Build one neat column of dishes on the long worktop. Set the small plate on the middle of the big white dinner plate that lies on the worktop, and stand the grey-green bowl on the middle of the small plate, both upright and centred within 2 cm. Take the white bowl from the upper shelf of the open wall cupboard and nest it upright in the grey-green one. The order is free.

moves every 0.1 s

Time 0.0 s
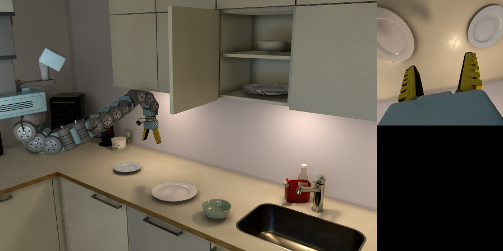C515 R440668767500600500422500563092e404606723

hold
R502505501502499500500
R505512502504497501496
R508520503507496502500
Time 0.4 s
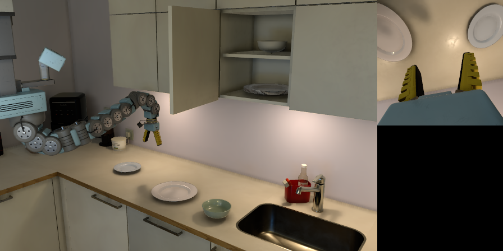C515 R441672768499600504420496560088e406609722

R512525506512494502497
R514526506515493501500e513533477
R514524507516493500497e513526474
R515518508517494499500
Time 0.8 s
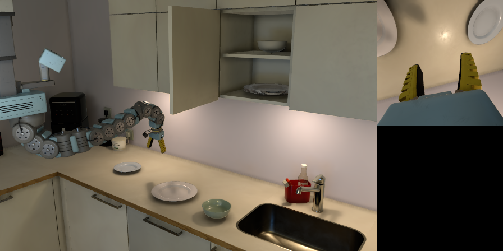C515 R446681770496597522416485551083e411621714

R514514509519494497496
R513513507519495496500
R515509505519496495495
R516505505518497493500
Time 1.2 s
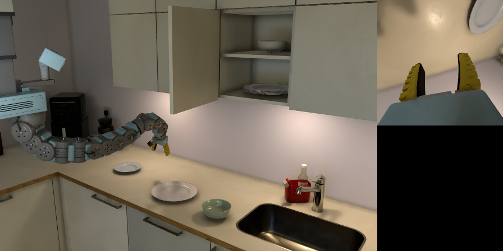C515 R454687774499587550410477538075e413639704

R514506502517498491495
R514504502516499490500
R514502501516499488494
R513501501514499486500
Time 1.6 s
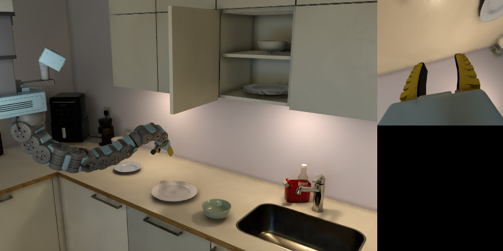C515 R460688775510572569406484531065e409656699

R510502499512500485493
R507502500509500484500
R504501501506500482492
R498500505502499481500
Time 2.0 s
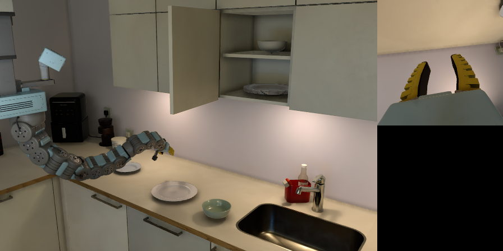C515 R463688775526559576404505529052e400670701

R491502509499498482494
R485501515496497482500
R479502520494496483492e466510529
R473502524493495484500
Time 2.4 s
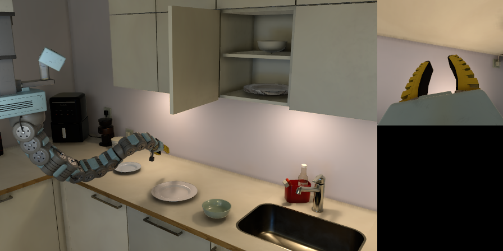C515 R455689781537556574408532522040e386678711

R469502524492494484492
R463504522491494484500
R459504518492495484491
R455509512492495485500e447517520
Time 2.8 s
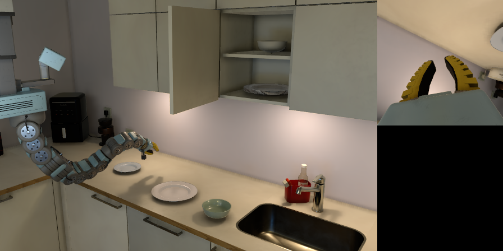C515 R439690789544555571417555509025e368684722

R453513505492495485493e446521513
R453515499492495485500e449526503
R454519494491495485500
R455521491492494485500
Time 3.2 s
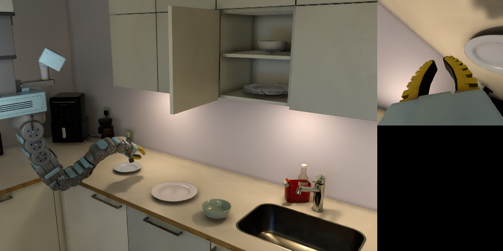C515 R419697788551553568432573495020e346694724

R455522488493493486500
R455523486492491486500
R456521486493491485500
R455519486494490486500e465526465
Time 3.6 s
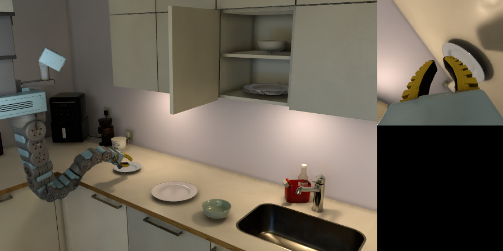C515 R399707781553548569451585479020e328708712

R454517486494489487500e469522463
R457514488495489488500e475519463
R461511489496489489500e481516464
R468508491497491491500e486512470
